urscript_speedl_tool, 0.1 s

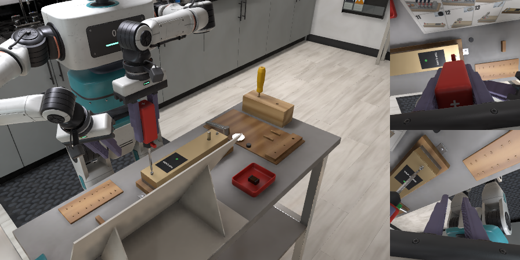R -244 559 735, 19 86 48, -98 20 3, 28. L -138 491 728, 0 100 -1, -71 0 -71, 42. Base. Camera 696, -1 55 83, 100 2 0

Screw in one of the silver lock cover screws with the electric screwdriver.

speedl(in_tool([0.065, 0.073, 0.001, -0.25, 0.30, -0.51]), a=5) # right
rq_move(199) # right
speedl(in_tool([0.000, 0.000, 0.000, 0.00, 0.00, 0.00]), a=5) # left
rq_move(192) # left
set_base([0.000, 0.000, 0.00])
